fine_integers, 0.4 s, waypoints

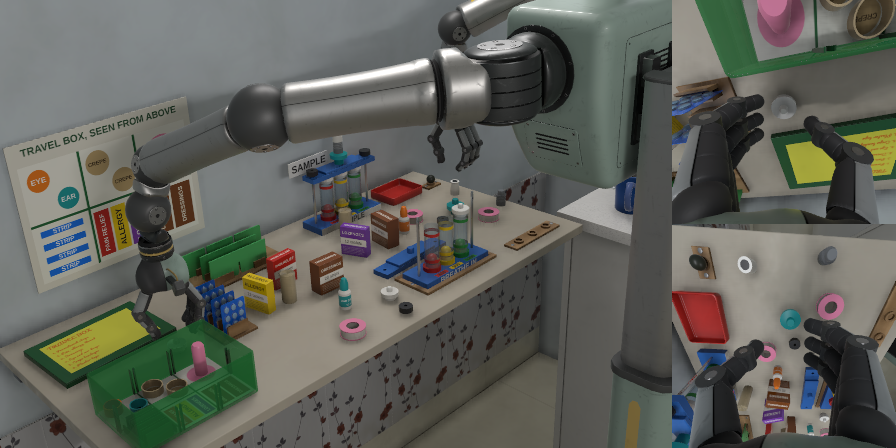R 566 -237 1040, 0 1 -100, -99 -13 0, 47, tips 0 -33 145, 23 31 146, 0 32 147, -23 31 147. L 559 559 960, -1 -3 -100, 26 97 -3, 47, tips 0 33 145, 23 -31 146, 0 -32 147, -23 -31 147. Base. Camera -643 1193 1759, 68 -59 -42, -68 -73 -6
56593,-23732,103957,-23527,20726,8,4722,0,-3308,14513,2303,3096,14650,0,3184,14675,-2303,3095,14653,55940,55915,95963,-4116,-31073,469,4675,0,3281,14468,2303,-3084,14609,0,-3164,14656,-2303,-3148,14673,0,0,0

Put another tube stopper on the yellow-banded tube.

56573,-23712,103975,-23525,20727,9,4697,0,-3286,14515,2303,3130,14656,0,3175,14682,-2303,3130,14659,55778,55936,92359,-4116,-31082,476,4666,0,3264,14460,2303,-3022,14607,0,-3182,14650,-2303,-3132,14675,0,9,-3
